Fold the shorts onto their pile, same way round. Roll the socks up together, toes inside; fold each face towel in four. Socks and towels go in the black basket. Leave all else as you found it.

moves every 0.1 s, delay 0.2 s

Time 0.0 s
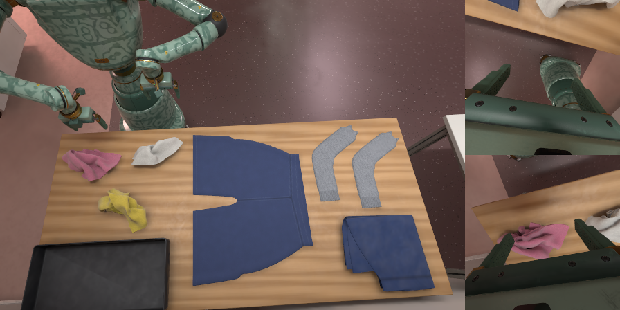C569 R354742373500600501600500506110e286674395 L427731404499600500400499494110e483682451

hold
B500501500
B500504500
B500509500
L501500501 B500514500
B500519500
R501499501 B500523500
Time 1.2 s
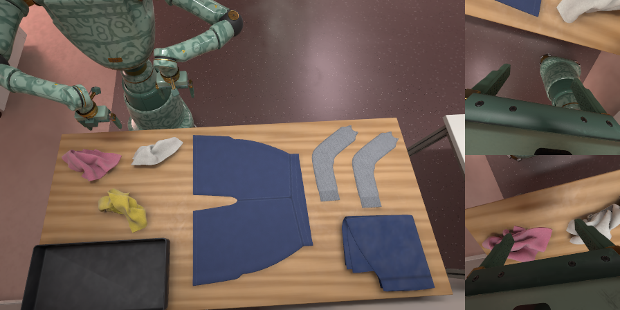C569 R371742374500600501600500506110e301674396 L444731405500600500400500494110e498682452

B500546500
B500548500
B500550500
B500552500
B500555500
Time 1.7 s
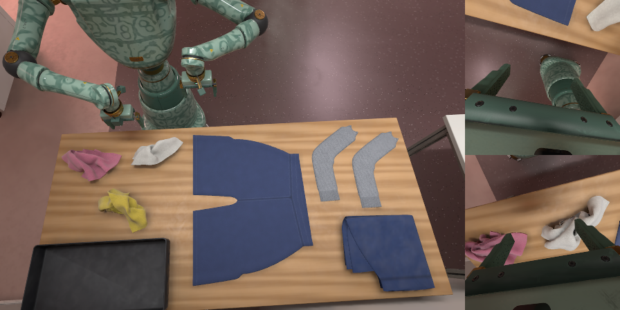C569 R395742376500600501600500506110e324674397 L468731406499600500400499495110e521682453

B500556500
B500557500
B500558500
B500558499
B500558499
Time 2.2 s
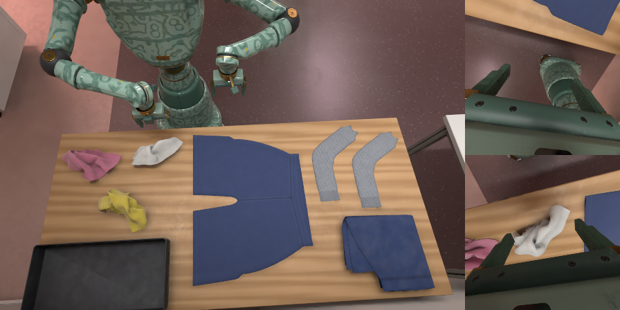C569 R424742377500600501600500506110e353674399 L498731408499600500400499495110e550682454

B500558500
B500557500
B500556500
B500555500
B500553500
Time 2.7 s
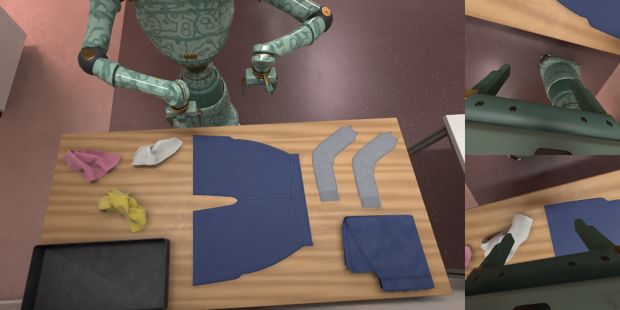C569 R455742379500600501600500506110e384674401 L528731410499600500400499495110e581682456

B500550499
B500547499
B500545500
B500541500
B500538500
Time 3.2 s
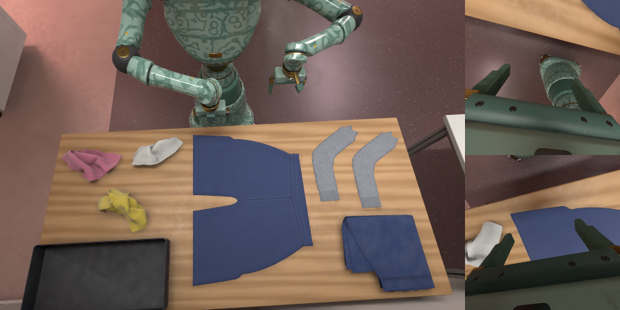C569 R482742381500600501600500506110e411674403 L555731411499600500400499495110e609682457

B500534500
B500531500
B500526500
B500521500
B500517500
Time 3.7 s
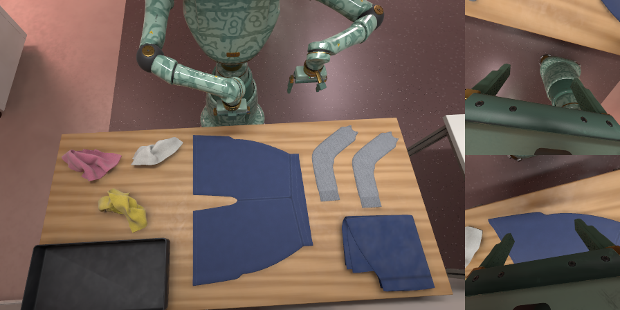C569 R501742382500600501600500506110e431674404 L574732412499600500400499495110e629682459

B500513500
B500509500
hold
hold
hold
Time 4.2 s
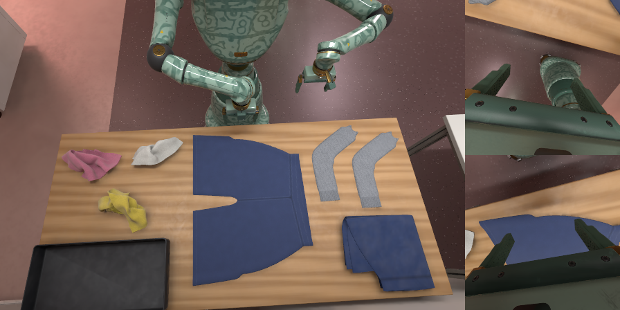C569 R508742382500600501600500506110e440674404 L581732413499600500400499495110e637682459

hold
hold
hold
R500504500e501498498 L499504500e501500499
R500511500e502499496 L499511500e502503497
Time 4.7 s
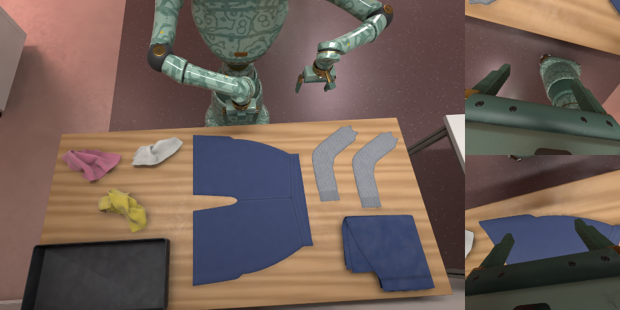C569 R508742382500600501600500506110e440674404 L581731413499600500400499495110e637682459

R500519500e502504494 L500519500e503509497
R500525500501500500500e502509493 L501524500e503515497
R500526500e501513493 L501526500e503518497
R500523500e500515493 L500523500e502519497
R500521501e500515493 L499521501e502518496
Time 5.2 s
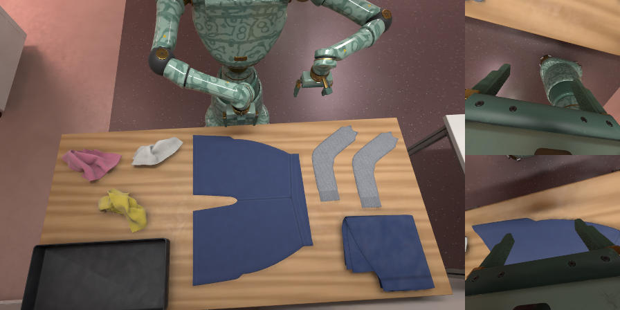C569 R508751382500600502600500506110e441676402 L581741412500600500400500495110e638686458

R499522501e500515493 L500522500e502519496
R500522500e500515493 L500522500e502519497
R500520501e500513493 L500520501e502518497
R500515501e500510493 L500516501e503517497
R500509501e500506494 L500510501e503513497
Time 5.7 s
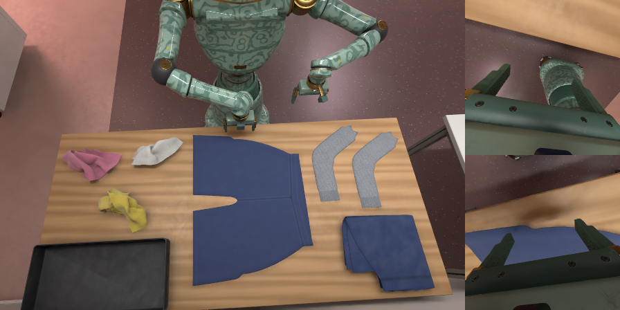C569 R508762382500600502600500506110e441684398 L581752412500600500400500495110e640696456

R500502500499500500500e500499497
L500499501
hold
hold
hold
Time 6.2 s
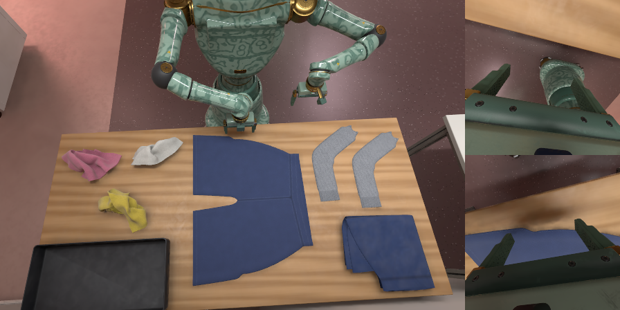C569 R508766382500600501600500506110e441686396 L581756413500600499400500495110e641701455

R495500500500504500497 L499501494500504500497
R490500500500508500492 L498502489500508500492
R485500499500513500500 L497503484500513500500
R482500498500516500495 L496503480500516500495
R480499498500517500500 L496503478500517500500
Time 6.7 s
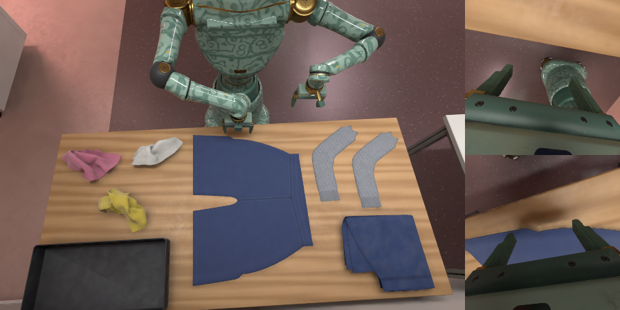C569 R505766382500600501600500497102e439686396 L581757409500600500400500503102e640702454

R480499498500517500495 L496503477500517500495
R479500498500517500500 L496503477499517500500
R480500499500517500495 L496503478499517500495
R480500499500518500500 L497503478500518500500
R480499498500518500495 L497503477500518500495
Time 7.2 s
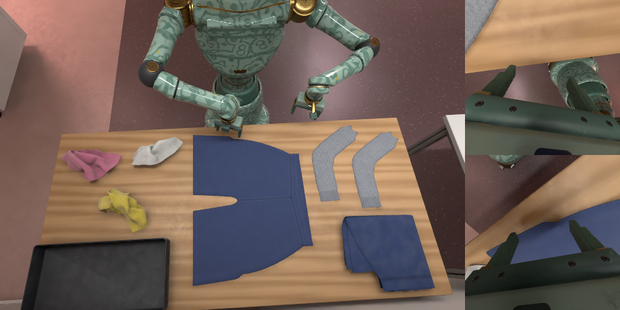C569 R494766381500600501594500466087e429686398 L578759397499600500406499534087e635706445

R479499498500517500500 L496504477499517500500
R480499498500517500495 L496504478499517500495
R480500498500517500500 L496503478499517500500
R480500498500517500495 L497503478499517500495
R480500499500517500500 L497503478500517500500
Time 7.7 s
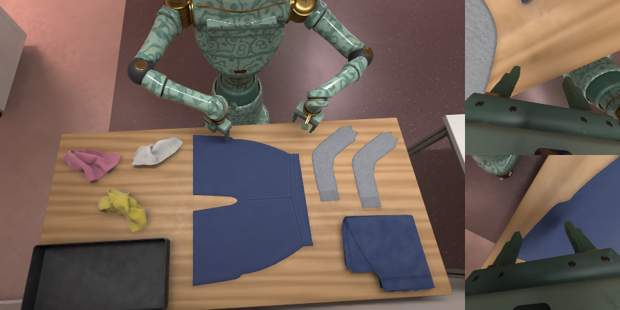C569 R484766380500600500580500440077e419687401 L577761386499600500420499561077e629710437

R480499499500518500495 L496503478500517500495
R480499498500518500500 L496503477499517500500
R480499498500517500495 L496503477499517500495
R480500498500517500500 L496503478499517500500
R480500498500517500495 L496503478499517499495
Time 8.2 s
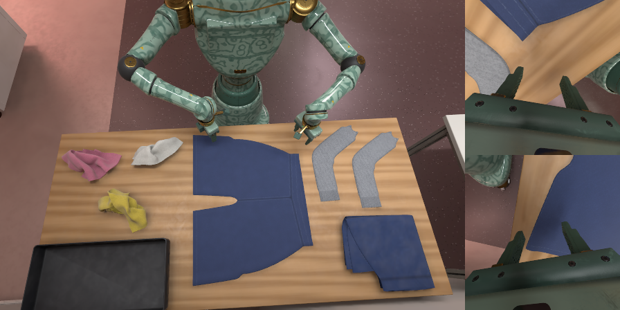C569 R473766378500600500554500416062e410688405 L575763373499600501446499584062e621713430

R480500498500517500500 L497503478499517499500
R479499499500517500495 L497503477499517500495
R480499499500517500500 L496503477499517500500
R481499498500517500500 L496503478499517500500
R484499498500514501500 L497502482499514500500
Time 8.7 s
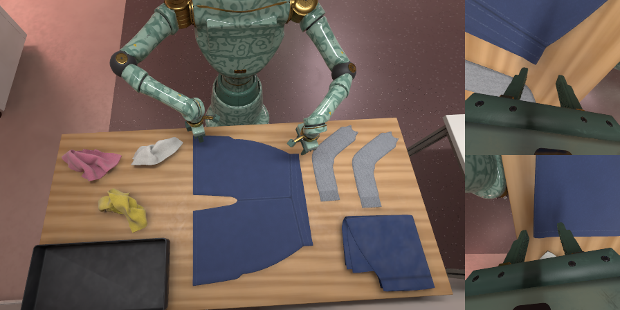C569 R462766377501600500524500403052e402689410 L573765360500600501476499597052e612716423

R489499499500509501500 L498501488499509500500
R495500500500504500500 L499500495499504500500
R499500501500501500497 L500499499499501500497
R500499501500500500497 L501499500500500500497
hold
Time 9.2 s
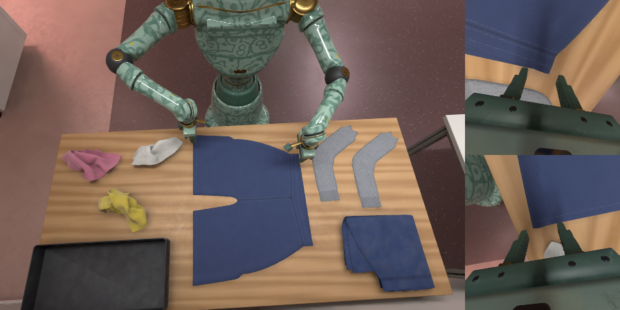C569 R456766376500600500506500400052e397689414 L572766353500600500494500600052e604716418

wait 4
R500500500
hold
hold
hold
R501502501 L499501500
R501504502 L497504500
R502507503 L496507500
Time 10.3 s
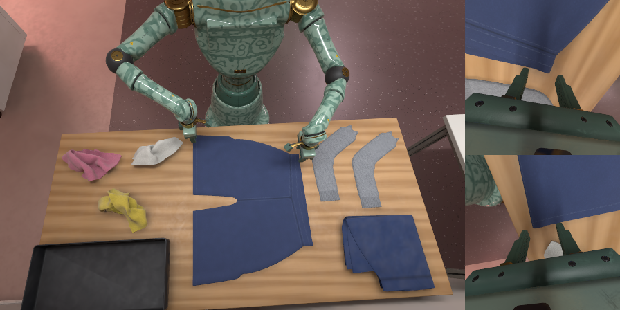C569 R456766376500600500507500400049e397689414 L572766353500600501494499600049e604716418

R502508503 L495508500
R502509503 L495509499
R501509502 L496510499
R501510502 L498510500
R501510501 L499509500499500500500
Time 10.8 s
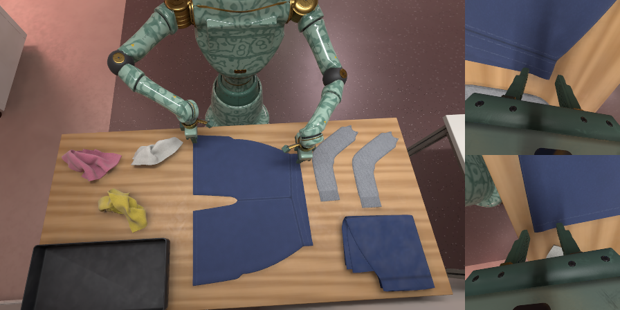C569 R457770377500600500507500400049e398691413 L570770353500600501494499600049e602718418

R500510501 L499510501
R500510501 L499510501
R500508501 L500507500
R500505500 L500505500
hold
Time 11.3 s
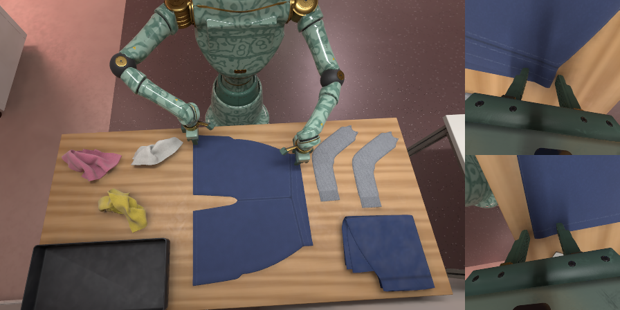C569 R457775378500600500507500400049e399694413 L569775353500600500494500600049e601720418

hold
hold
R500502500501500500494 L501503501501500500494
R500503500501500500487 L501503501501500500487
hold
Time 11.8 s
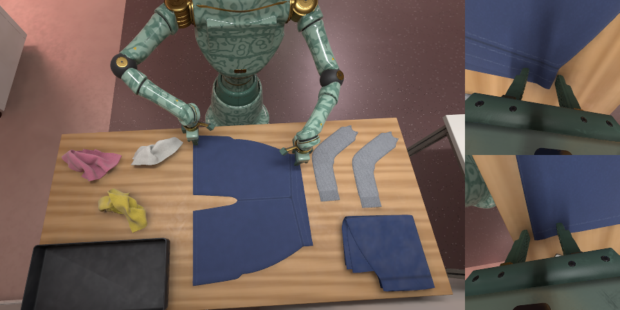C569 R457777378500600500507500400049e399695413 L569776353500600499494501600049e601721419

hold
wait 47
R500503502501500500490 L500503501501500499490
R500503502501500500490 L500503501501500499490
L501503501501500500500
R499503502 L501503502
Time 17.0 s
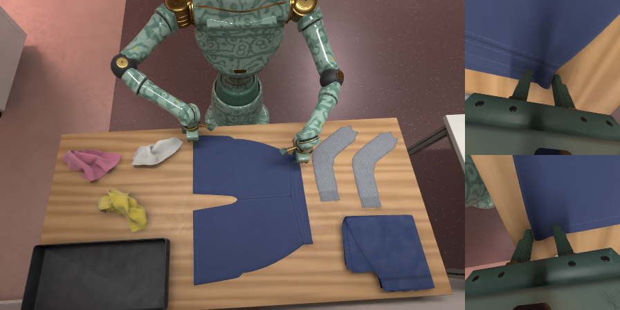C569 R457777377500600500507500400028e399695413 L569776352500600499494501600031e601721418

hold
hold
R499503502501500500492 L501503501501500500493
hold
hold
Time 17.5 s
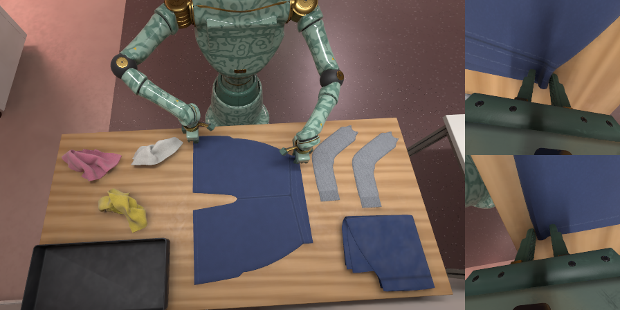C569 R457777377500600500507500400027e399695413 L569776352500600499494501600027e601721418

hold
R499503502501501500493 L501503502501500499492
hold
hold
R499503502501500500493 L501504501501500500495
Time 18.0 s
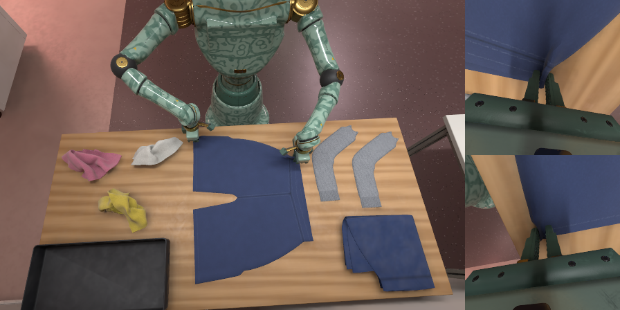C569 R457776377500600500506500400013e399695413 L569776353500600499494501600013e601721418

R499503502501500500493
R499504502501500501503
R499504502501500501495
hold
hold
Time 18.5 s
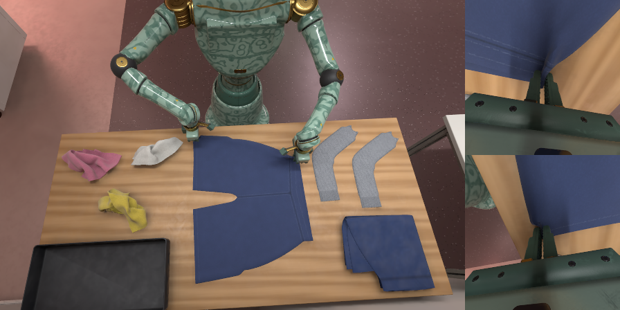C569 R457776378500600500506500400007e399695413 L569776353500600500494500600009e601721418

hold
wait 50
R498499503 L501500501
R498493504 L501497502
R498486506 L501492503
R499481507 L501488503
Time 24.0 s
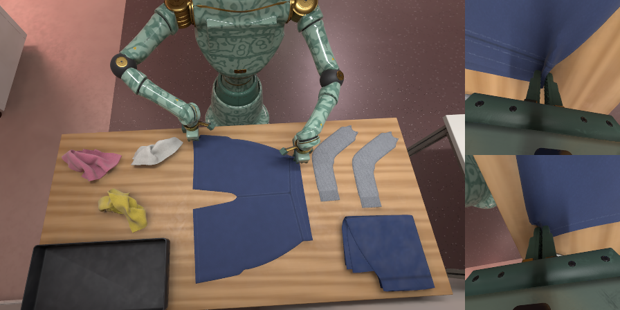C569 R457775378500600500507500400003e399695413 L569775353500600500494500600009e601720418

R499478507 L500486503
R499479506 L500487503
R500483505 L500490503
R500488504 L500492502
hold
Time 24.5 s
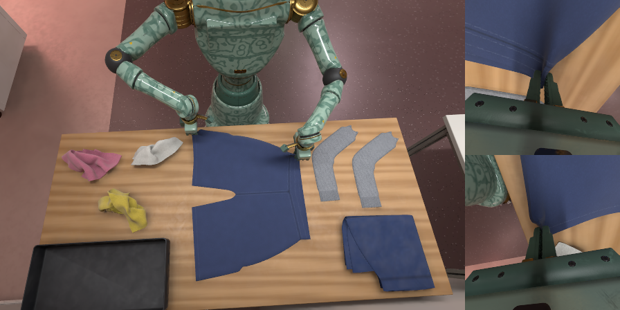C569 R457766381500600500506500400003e396690415 L569770354500600500494500600009e603718418

R499498501
hold
hold
hold
hold
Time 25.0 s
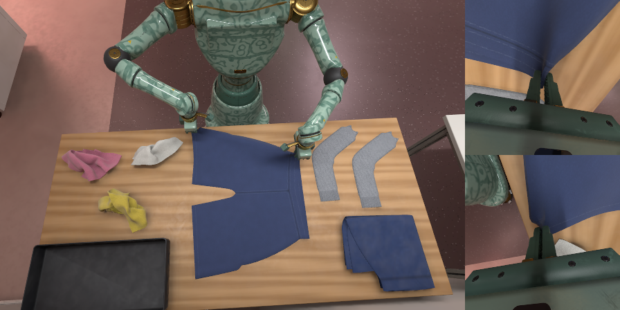C569 R457763381500600500506500400003e396688415 L569768354500600500494500600009e604717418

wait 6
R500496506 L500497506
R499492512 L500495513
R499489518 L500493519e513503509
R499487521 L499492523
R498486522 L499493525
R498485522 L499492526
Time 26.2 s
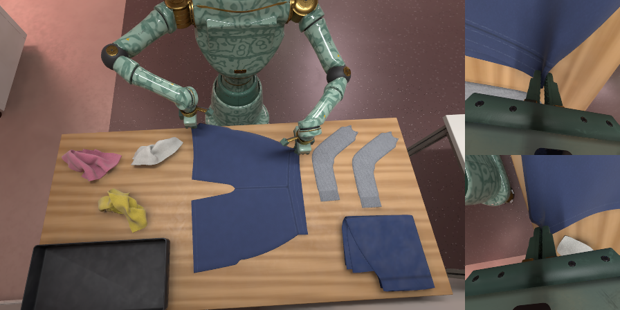C569 R457760387500600500506500400003e394687417 L568766360500600500494500600009e607718421

R498486522 L499492526
R499486521 L499492526
R499487521 L499493525
R499486520 L499493526
R499487520 L499493526
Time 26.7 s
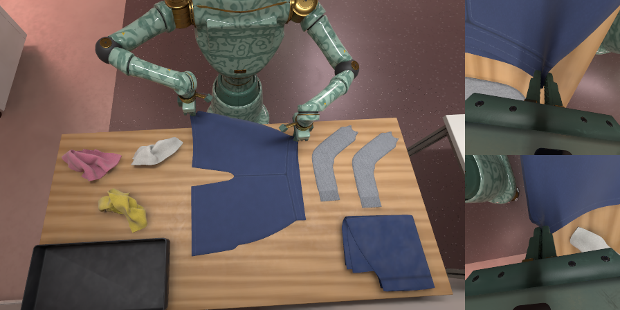C569 R456753398500600500506500400003e389684422 L568762373500600500494500600009e616717427

R499487519 L499493526
R498487519 L499493525
R499487519 L498493525
R499488518 L498494526
R499489516 L499494525
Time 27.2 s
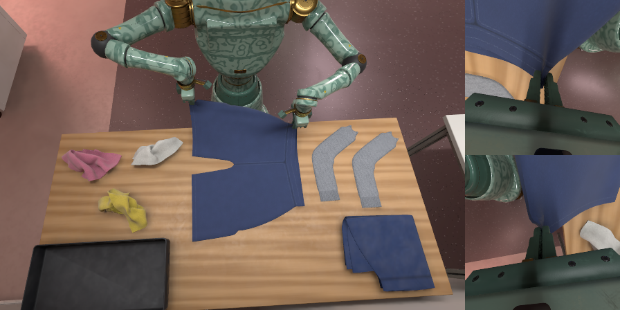C569 R455746407500600500506500400003e386681426 L567759385500600500494500600009e623714432

R499491512 L500495520
R500494507 L500497514
R500497503 L499499508
hold
L500499501
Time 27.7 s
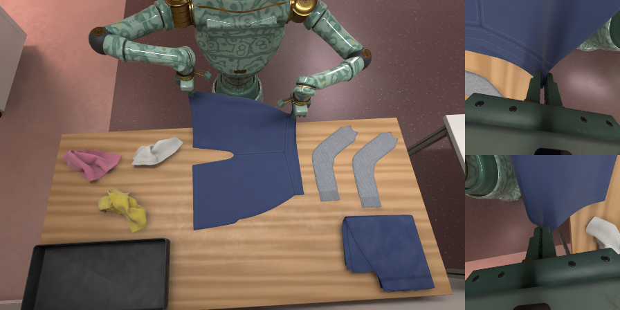C569 R455741414500600500506500400003e384680428 L566757397500600500494500600009e627711436

hold
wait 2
R500494496 L500498498
R500487491 L500496496
R501481485 L500495495
R501478481 L500494494
